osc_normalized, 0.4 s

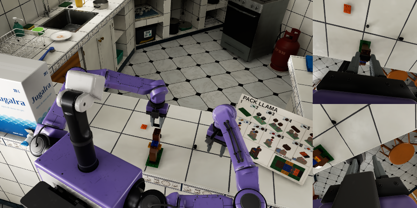R 460 -319 211, 0 0 -100, 0 -100 0, 45. L 489 -11 189, 0 0 -100, 28 -96 0, 31. Base. Camera -303 -459 1084, 66 38 -65, 51 -86 2

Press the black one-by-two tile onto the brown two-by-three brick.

[0.000, 0.000, 0.000, 0.000, 0.000, 0.000, 0.04, 0.000, 0.000, 0.000, 0.000, 0.000, 0.000, 0.55, 0.000, 0.000, 0.000]
